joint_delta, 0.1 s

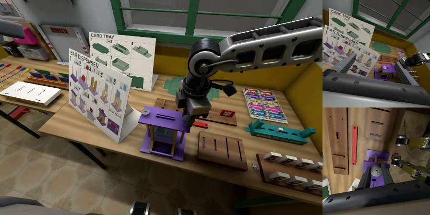R joints 107 23 -110 111 -79 73 158, 367 -46 191, -1 0 -100, -96 -28 1, 29. L joints 17 60 51 137 -79 100 30, 319 315 446, 77 -41 -50, -33 -91 24, 110. Torso joints 433. Base. Camera 117 10 523, 65 8 -75, 12 -99 0

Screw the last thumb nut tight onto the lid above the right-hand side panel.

R500501500499500501501510 L500500500500500500500500 B500500500
